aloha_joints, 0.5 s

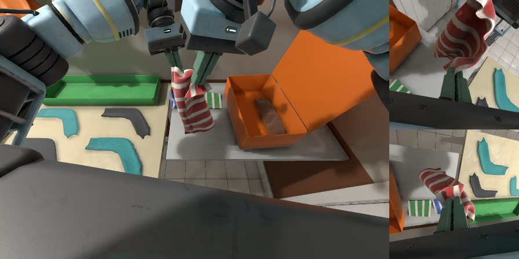R joints 122 13 -63 101 98 -98 -118, 417 41 1133, 5 32 -95, -50 83 25, 2. L joints 121 26 -84 67 131 -105 -94, 513 111 1064, -52 -38 -77, -58 82 -1, 2. Torso joints 410. Base. Head 9 57. Camera 181 11 1302, 53 9 -84, 16 -99 0
[2.117, 0.448, -1.460, 1.171, 2.289, -1.833, -1.645, 0.02, 2.128, 0.222, -1.099, 1.768, 1.714, -1.709, -2.062, 0.02, 0.410, 0.000, 0.000, 0.000, 0.160, 0.999]

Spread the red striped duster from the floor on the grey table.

[2.179, 0.367, -1.487, 1.066, 2.133, -1.910, -1.815, 0.00, 2.143, 0.159, -1.162, 1.761, 1.657, -1.709, -1.908, 0.00, 0.410, 0.000, 0.000, 0.000, 0.160, 0.998]
